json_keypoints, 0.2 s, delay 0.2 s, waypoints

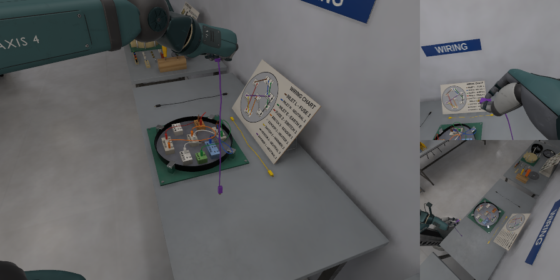R 430 -430 541, 73 -10 -67, -13 -99 0, 1, tips 15 36 124, 16 59 126, 6 44 64. Base. Camera -129 -342 766, 76 -10 -65, -13 -99 0
{"arm": {"points": [341.9, -418.9, 621.4, 431.4, -420.1, 540.8, 428.7, -440.9, 540.8], "thumb": [15.3, 36.0, 124.3], "index": [15.5, 59.5, 125.9], "middle": [6.1, 44.3, 63.7]}, "base": [0.0, 0.0, 0.000]}

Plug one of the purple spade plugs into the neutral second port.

{"arm": {"points": [342.8, -418.8, 621.2, 432.6, -419.3, 541.0, 430.1, -439.9, 541.0], "thumb": [16.0, 43.5, 122.4], "index": [16.7, 51.9, 123.8], "middle": [6.0, 44.3, 63.8]}, "base": [-74.3, 1.7, -0.050]}
